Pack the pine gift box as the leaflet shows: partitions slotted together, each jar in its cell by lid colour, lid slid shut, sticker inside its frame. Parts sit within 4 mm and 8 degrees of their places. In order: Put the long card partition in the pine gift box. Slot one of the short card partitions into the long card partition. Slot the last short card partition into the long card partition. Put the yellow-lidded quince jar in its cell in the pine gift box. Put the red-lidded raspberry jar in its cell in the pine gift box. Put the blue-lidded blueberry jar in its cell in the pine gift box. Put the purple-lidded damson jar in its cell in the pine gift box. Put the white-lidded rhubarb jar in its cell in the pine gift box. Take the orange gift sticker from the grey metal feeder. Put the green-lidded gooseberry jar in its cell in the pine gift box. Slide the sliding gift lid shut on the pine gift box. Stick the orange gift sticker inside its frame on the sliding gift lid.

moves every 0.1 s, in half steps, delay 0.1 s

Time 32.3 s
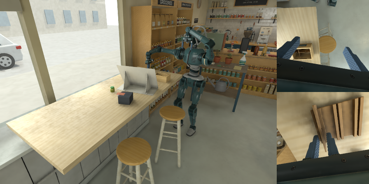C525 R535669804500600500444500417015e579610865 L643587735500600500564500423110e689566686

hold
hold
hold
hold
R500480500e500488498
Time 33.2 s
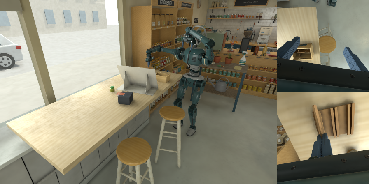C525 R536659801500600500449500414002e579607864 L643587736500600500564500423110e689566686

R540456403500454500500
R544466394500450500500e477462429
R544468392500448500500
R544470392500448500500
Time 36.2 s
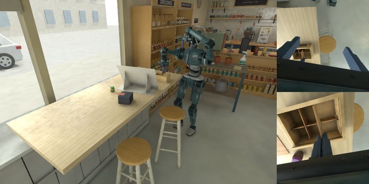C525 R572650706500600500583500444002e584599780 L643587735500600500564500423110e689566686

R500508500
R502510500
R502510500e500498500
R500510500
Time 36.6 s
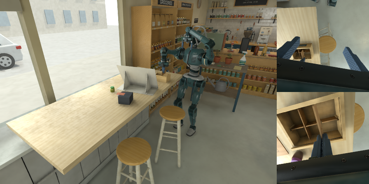C525 R572651706500600500583500444002e584600780 L643587735500600500564500423110e689566686

R500510500
R500510500
R500508500
hold
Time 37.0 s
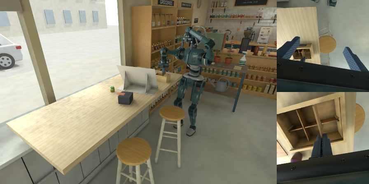C525 R572653706500600500583500444002e583600780 L643587735500600500564500423110e689566686

hold
hold
R500502500
R500506500
R500510500
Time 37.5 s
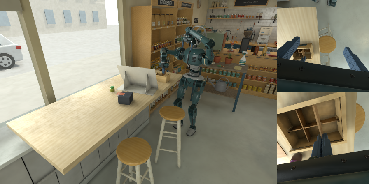C525 R572654706500600500583500444002e583600780 L643587735500600500564500423110e689566686

R500512500
R500512500
R500510500
R500510500
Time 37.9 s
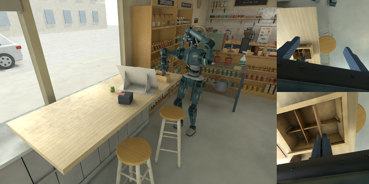C525 R572657706500600500583500444002e583602780 L643587735500600500564500423110e689566686

R500510500
R500512500
R500512500
R498510500
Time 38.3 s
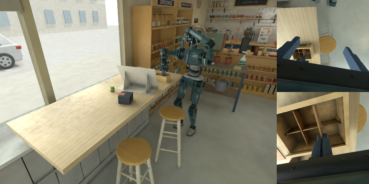C525 R572659706500600500583500444002e583603780 L643587735500600500564500423110e689566686

R498510500
R500510500
R500512500
R500510500
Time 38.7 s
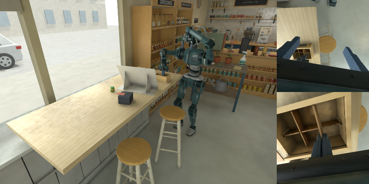C525 R572661706500600500583500444002e582604780 L643587735500600500564500423110e689566686

R500510500
R500512500
R500512500
R500510500
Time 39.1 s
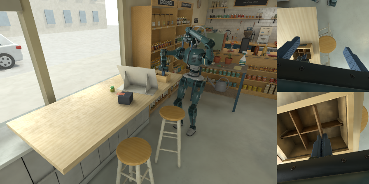C525 R572664706500600500583500444002e582605780 L643587735500600500564500423110e689566686

R500510500
R500510500
R500512500
R500512500
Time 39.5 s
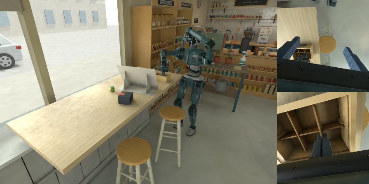C525 R572666706500600500583500444002e582607780 L643587735500600500564500423110e689566686

R500510500502500500500
R500510500
R500512500
R500512500
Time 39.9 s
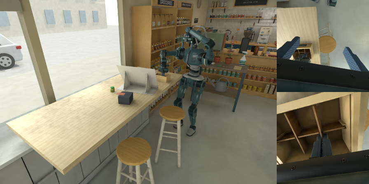C525 R572669706500600501583500444002e582608780 L643587735500600500564500423110e689566686

R500510500e500500502
R500508500e500498500
Re500498500
R500500500500500500500
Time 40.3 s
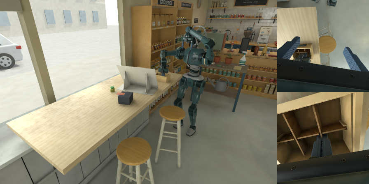C525 R572670706500600501583500444002e582608780 L643587735500600500564500423110e689566685

hold
hold
hold
hold
hold
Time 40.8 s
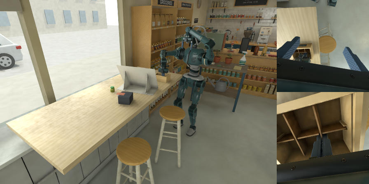C525 R572670706500600501583500444002e582608780 L643587735500600500564500423110e689566686

R500500500498500500514
hold
hold
hold
hold
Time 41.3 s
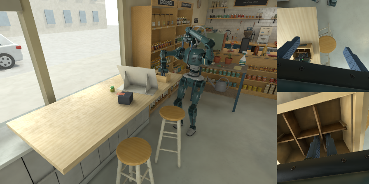C525 R572670706500600500583500444016e582608780 L643587735500600500564500423110e689566686

hold
R500480500
R500458500
R500434500
R498422506
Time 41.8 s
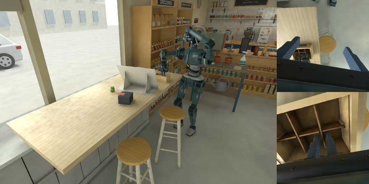C525 R572666706500600500583500444016e582606780 L643587735500600500564500423110e689566686

R481434529498504502500
R462452557496512504540
R447476578494516504540e459482586
R436494594494518506540e458488602
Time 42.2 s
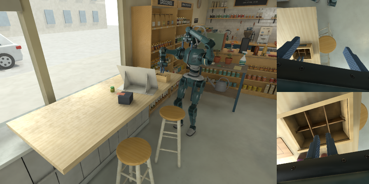C525 R568651712499600498580500441021e579599787 L643587735500600500564500423110e689566686

R432502599494520506532e466494611
R434502597492520506500e474500605
R432502599494520508500e482504603
R434504599494520508500e490506600
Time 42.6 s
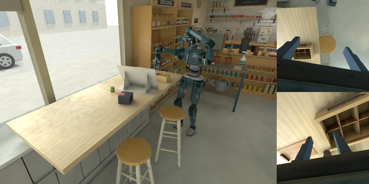C525 R553651733493600493571500429057e571598811 L643587735500600500564500423110e689566685

R432502599494520508500
R434502597496518508500
R432502599496518508500
R430502601496520508500e511512578
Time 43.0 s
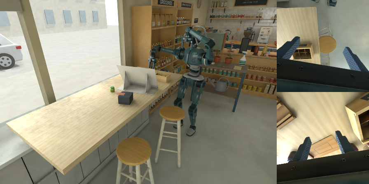C525 R538651754486598490560500420062e569600832 L643587735500600500564500423110e689566685

R432502599496520508500e515510573
R432502599496520510500e517510567
R432502599496520510500
R434502597496520510500
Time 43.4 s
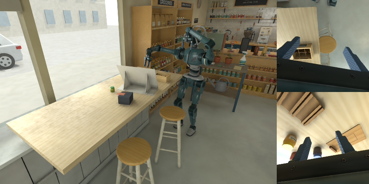C525 R522652777478597488547500412062e572603848 L643587735500600500564500423110e689566685

R434502595496520510500
R443502586498516508500
R455502568500512506500
R468500547500510506500
